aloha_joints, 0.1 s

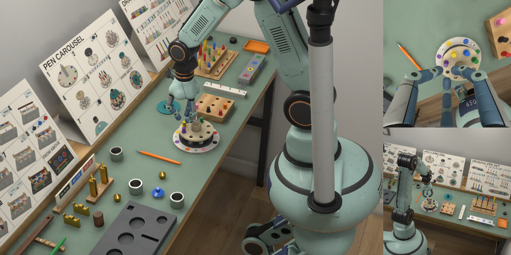R joints 14 12 126 4 33 143, 351 -89 108, 1 0 -100, -94 -35 -1, 19, tips 0 -18 146, 15 9 146, -15 8 147. Torso joints 248. Base. Camera -34 1311 1187, 20 -77 -61, -97 -25 0
[0.237, 0.212, 2.194, 0.065, 0.574, 2.498, 0.14, 0.000, -0.018, 0.146, 0.015, 0.009, 0.146, -0.015, 0.008, 0.147, 0.248, 0.000, 0.000, 0.000]

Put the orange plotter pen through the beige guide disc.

[0.320, 0.140, 2.188, 0.072, 0.664, 2.308, 0.14, 0.000, -0.017, 0.146, 0.015, 0.009, 0.146, -0.015, 0.008, 0.147, 0.248, 0.000, 0.000, 0.000]
